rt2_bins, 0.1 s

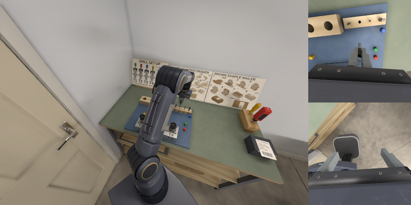R 391 -279 1197, 0 0 -100, 0 -100 0, 110. L 527 399 1034, 1 0 -100, 40 -91 0, 9. Base. Head 54 45. Camera 21 66 1597, 42 57 -71, 80 -59 0

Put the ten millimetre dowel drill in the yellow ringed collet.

0 128 128 128 128 128 128 0 115 120 132 127 128 163 254 128 128 128 128 128
